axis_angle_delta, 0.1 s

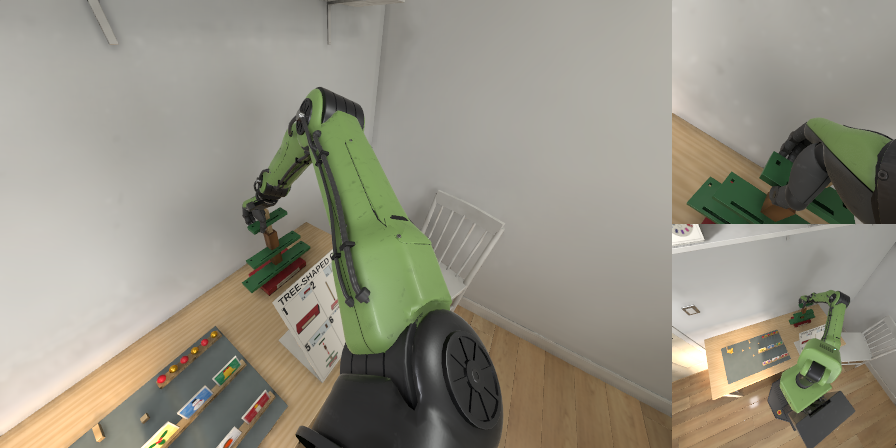R 611 -450 282, 5 4 -100, 99 -15 4, 35, tips 15 21 124, 24 71 125, 6 70 124, -10 44 55. Base. Head -60 39. Camera 91 -73 760, 39 -68 -63, -87 -50 0

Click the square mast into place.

position: -0.1 -0.1 -2.7; rotation: 0.93 0.27 0.26 0.5; gripper: 0.6; thumb: 0.2 2.1 -0.5; index: -0.1 -0.7 -0.1; middle: -0.1 -1.2 -0.3; ring: 0.0 0.0 0.0
base: 0.0 0.0 0.0
head: 0.1 0.0
